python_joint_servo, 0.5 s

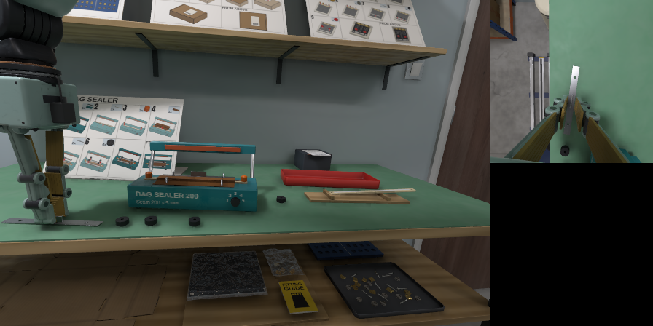R joints 24 49 82 0 49 -16, 857 -365 32, 0 0 -100, -13 -99 0, 20. Torso joints 25. Base. Camera 540 101 237, -14 -96 -23, -99 13 4
arm.servo_j([0.415, 0.855, 1.434, -0.003, 0.850, -0.284])
arm.gripper.move(0.020)
torso.move(0.025)
base.move(0.000, 0.000, 0.000)

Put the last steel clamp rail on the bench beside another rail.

arm.servo_j([0.419, 0.829, 1.438, -0.003, 0.872, -0.288])
arm.gripper.move(0.033)
